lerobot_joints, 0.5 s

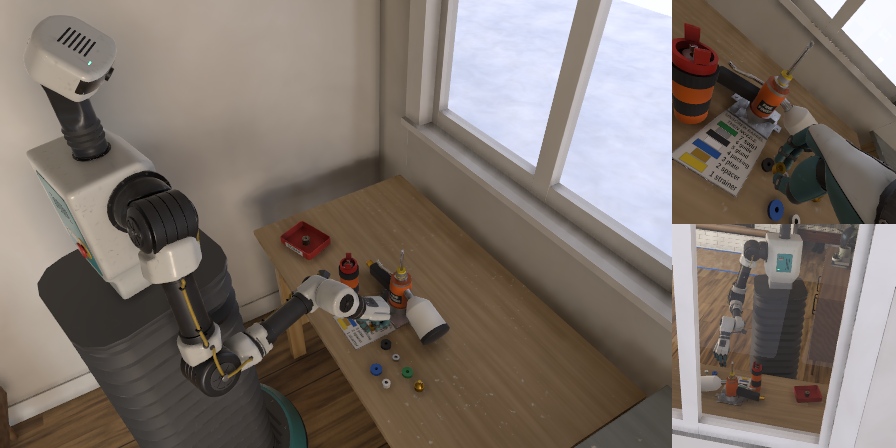R joints -12 15 104 2 -56 21, 386 -330 104, 0 0 -100, 97 -24 0, 10, tips 15 34 124, 24 60 125, 7 59 124, -10 41 57, -21 41 52. Torso joints 454. Base. Camera -222 -911 1213, 49 56 -66, 72 -69 -5
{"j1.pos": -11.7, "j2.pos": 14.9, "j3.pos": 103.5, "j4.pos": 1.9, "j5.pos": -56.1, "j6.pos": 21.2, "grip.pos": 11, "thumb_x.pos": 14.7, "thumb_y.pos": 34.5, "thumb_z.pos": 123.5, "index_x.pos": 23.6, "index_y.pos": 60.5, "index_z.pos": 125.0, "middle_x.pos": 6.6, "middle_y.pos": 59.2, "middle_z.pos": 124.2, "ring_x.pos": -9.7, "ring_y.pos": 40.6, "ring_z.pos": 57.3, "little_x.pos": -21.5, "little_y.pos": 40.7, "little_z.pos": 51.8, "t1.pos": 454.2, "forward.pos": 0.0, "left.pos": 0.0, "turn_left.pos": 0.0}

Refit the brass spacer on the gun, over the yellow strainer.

{"j1.pos": 4.7, "j2.pos": 11.8, "j3.pos": 108.4, "j4.pos": 1.7, "j5.pos": -77.3, "j6.pos": 17.0, "grip.pos": 0, "thumb_x.pos": 16.7, "thumb_y.pos": 41.5, "thumb_z.pos": 121.5, "index_x.pos": 22.7, "index_y.pos": 55.4, "index_z.pos": 123.3, "middle_x.pos": 6.5, "middle_y.pos": 56.9, "middle_z.pos": 123.2, "ring_x.pos": -10.6, "ring_y.pos": 43.3, "ring_z.pos": 55.5, "little_x.pos": -21.2, "little_y.pos": 40.9, "little_z.pos": 51.7, "t1.pos": 454.2, "forward.pos": 0.0, "left.pos": 0.1, "turn_left.pos": 0.0}
